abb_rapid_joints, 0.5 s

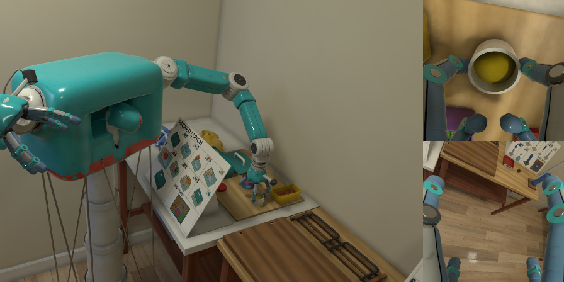R joints 21 71 42 130 -69 98 -76, 317 -352 530, 57 52 -63, 65 -76 -5, 126, tips 0 -73 123, 72 0 123, 0 72 123, -72 0 123. L joints 47 69 -77 91 -102 59 -28, 410 427 43, -1 1 -100, 46 -89 -1, 48, tips 0 42 123, 40 0 123, 0 -19 91, -19 0 91. Torso joints 619. Base. Camera 891 -693 879, -48 75 -46, 82 57 9
T_ROB_R: MoveAbsJ [21.4,70.7,42.0,129.6,-69.1,98.2,-75.7], vmax, fine, tool0;
T_ROB_R: g_MoveTo 126.1;
T_ROB_R: Set_thumb [0.0,-72.6,123.2];
T_ROB_R: Set_index [72.4,0.0,123.3];
T_ROB_R: Set_middle [0.0,72.4,123.3];
T_ROB_R: Set_ring [-72.4,0.0,123.3];
T_ROB_L: MoveAbsJ [46.6,68.9,-77.2,90.9,-102.4,59.1,-27.9], vmax, fine, tool0;
T_ROB_L: g_MoveTo 47.7;
T_ROB_L: Set_thumb [0.0,42.0,123.0];
T_ROB_L: Set_index [39.6,0.0,123.4];
T_ROB_L: Set_middle [0.0,-19.1,90.8];
T_ROB_L: Set_ring [-19.1,0.0,91.2];
Set_torso [619.3];
Set_base [0.0,0.0,0.0];

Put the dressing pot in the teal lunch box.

T_ROB_R: MoveAbsJ [21.6,70.9,41.9,129.5,-69.0,98.2,-75.7], vmax, fine, tool0;
T_ROB_R: Set_ring [-72.3,0.0,123.3];
T_ROB_L: MoveAbsJ [47.9,84.3,-76.9,110.4,-99.9,61.0,-15.5], vmax, fine, tool0;
T_ROB_L: g_MoveTo 32.7;
T_ROB_L: Set_thumb [0.0,34.6,122.0];
T_ROB_L: Set_index [30.2,0.0,122.1];
T_ROB_L: Set_middle [0.0,-19.2,90.7];
T_ROB_L: Set_ring [-19.1,0.0,91.5];
Set_torso [618.0];
